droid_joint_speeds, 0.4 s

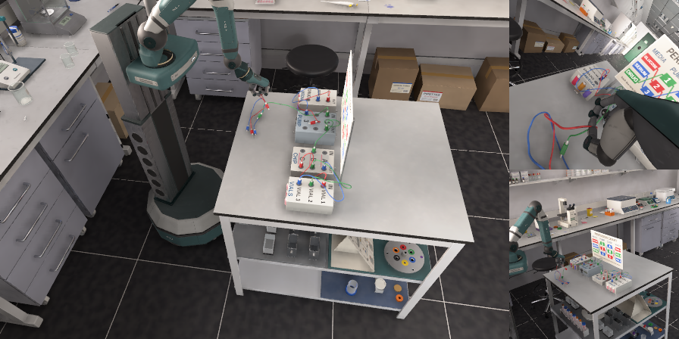R joints -23 41 136 -34 0, 443 179 126, 0 0 -100, 92 39 0, 0, tips 18 37 106, 23 48 107, 7 45 63. Torso joints 822. Base. Camera 1007 -1030 1173, -30 58 -76, 91 41 -5

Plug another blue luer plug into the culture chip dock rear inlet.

[0.22, -0.19, 0.12, 0.07, 0.01, 0.99, 0.000, 0.000, 0.000, 0.000, 0.000, 0.000, 0.000, 0.000, 0.000, 0.000, 0.000, 0.000, 0.000]
